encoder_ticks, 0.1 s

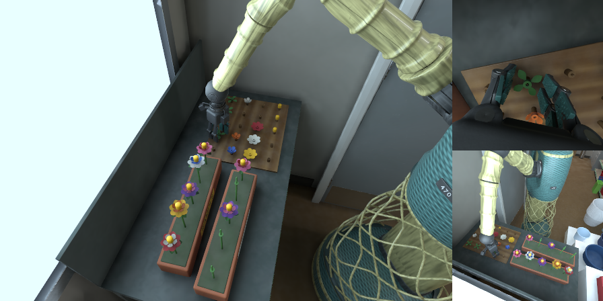R joints 128 25 -18 97 -1 -26 26, 672 -581 37, 1 -1 -100, -83 -56 0, 54. Torso joints 638. Base. Camera 808 222 912, -13 -62 -78, -97 22 -2
3502,2335,1842,3157,2037,1757,2345,54,638,0,0,2048

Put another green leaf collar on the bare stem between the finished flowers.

3502,2335,1842,3156,2037,1756,2345,29,638,0,0,2048
